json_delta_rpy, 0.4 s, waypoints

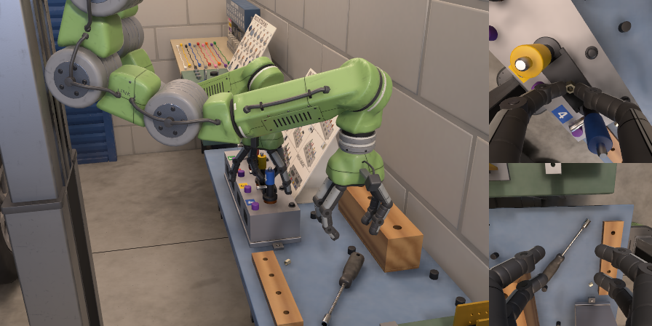R 455 -333 199, 0 1 -100, -100 0 0, 55, tips 18 -36 146, 18 35 146, -18 36 146, -18 -36 146. L 374 23 128, 0 0 -100, 78 -62 0, 5, tips 17 10 147, 18 -11 147, -18 -74 147, -18 74 147. Base. Camera 131 -1096 682, 16 90 -41, 98 -18 -2

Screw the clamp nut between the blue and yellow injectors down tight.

{"right": {"position": {"x": 0.8, "y": 0.4, "z": -0.3}, "rotation": {"roll": -0.1, "pitch": 0.0, "yaw": 0.0}, "thumb": {"thumb_x": 0.0, "thumb_y": -0.1, "thumb_z": 0.0}, "index": {"index_x": 0.0, "index_y": 0.3, "index_z": 0.0}, "middle": {"middle_x": 0.0, "middle_y": 0.6, "middle_z": -0.1}, "ring": {"ring_x": 0.0, "ring_y": -0.3, "ring_z": 0.0}}, "left": {"position": {"x": 0.2, "y": 1.1, "z": 12.0}, "rotation": {"roll": -0.1, "pitch": 0.4, "yaw": -2.4}, "grip": 0.00, "thumb": {"thumb_x": 1.5, "thumb_y": -0.8, "thumb_z": 0.0}, "index": {"index_x": 0.0, "index_y": 1.9, "index_z": -0.4}, "middle": {"middle_x": 0.0, "middle_y": 0.7, "middle_z": -0.1}, "ring": {"ring_x": 0.0, "ring_y": -0.7, "ring_z": -0.1}}, "base": {"forward": 0.1, "left": 0.0, "turn_left": 0.0}}
